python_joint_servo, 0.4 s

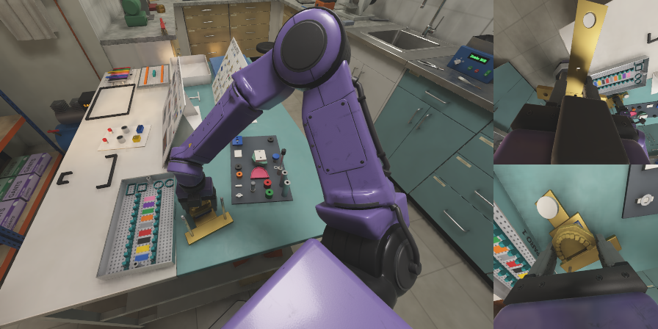R joints 138 16 28 115 119 47 74, 438 -137 47, 0 0 -100, -55 -83 0, 74. L joints 155 -15 -28 83 54 -98 35, 521 319 316, 0 0 -100, 51 -86 0, 34. Torso joints 737. Base. Head -40 49. Camera 110 -50 601, 51 -42 -75, -64 -77 0
right.servo_j([2.407, 0.277, 0.487, 2.012, 2.077, 0.827, 1.291])
right.gripper.move(0.074)
left.servo_j([2.705, -0.260, -0.497, 1.449, 0.942, -1.704, 0.611])
left.gripper.move(0.034)
torso.move(0.737)
base.move(0.000, 0.000, 0.000)
head.move(-0.698, 0.850)

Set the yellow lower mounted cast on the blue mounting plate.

right.servo_j([2.407, 0.276, 0.485, 2.015, 2.076, 0.823, 1.295])
right.gripper.move(0.089)
left.servo_j([2.706, -0.259, -0.497, 1.447, 0.942, -1.706, 0.611])
left.gripper.move(0.026)
head.move(-0.696, 0.850)
